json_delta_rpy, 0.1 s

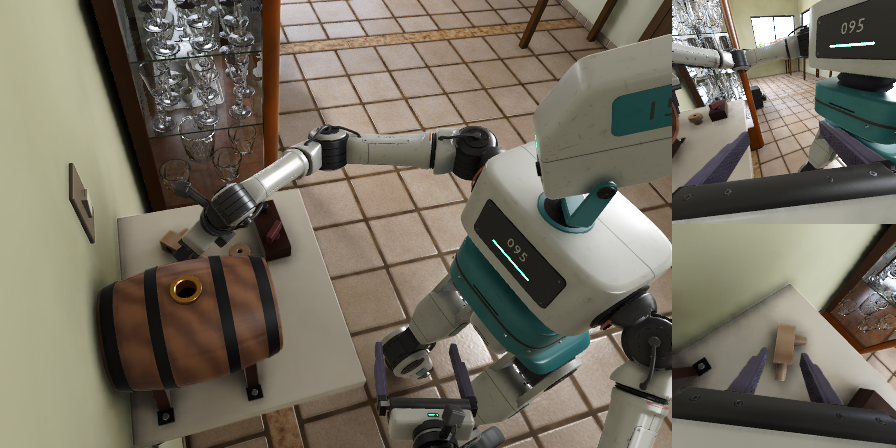R 635 -404 53, 26 -43 -86, -85 -53 0, 60. L 356 38 111, -48 -82 -32, -87 49 5, 128. Base. Camera 747 251 964, -37 -49 -79, -87 49 10

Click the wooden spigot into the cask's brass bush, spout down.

{"right": {"position": {"x": 2.0, "y": -1.0, "z": -6.4}}}
